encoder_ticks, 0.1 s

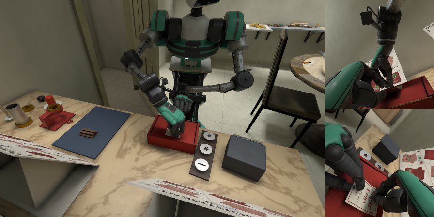R joints 71 22 -56 67 78 -68 -45, 626 -48 69, 10 -2 -99, 27 96 0, 0, tips 15 48 123, 24 46 124, 7 51 124, -10 43 56, -22 42 51. L joints 49 17 -81 98 -52 -81 101, 554 -44 82, 85 -5 -53, -53 -16 -83, 0, tips 16 -38 124, 18 -58 125, 7 -45 63, -10 -43 56, -22 -42 51. Torso joints 223. Base. Camera 1052 -20 512, -78 -13 -61, -16 99 0
2861,2303,1413,2805,2941,1280,1538,0,15,48,123,24,46,124,7,51,124,-10,43,56,-22,42,51,2610,2242,1123,3161,1459,1129,3197,0,16,-38,124,18,-58,125,7,-45,63,-10,-43,56,-22,-42,51,223,0,0,2048

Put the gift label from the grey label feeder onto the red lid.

2854,2302,1408,2794,2938,1282,1528,0,20,78,105,19,33,117,4,36,115,-10,43,56,-22,42,52,2611,2240,1124,3159,1461,1131,3196,6,15,-30,124,16,-60,126,7,-44,68,-10,-41,62,-22,-41,55,222,0,0,2048
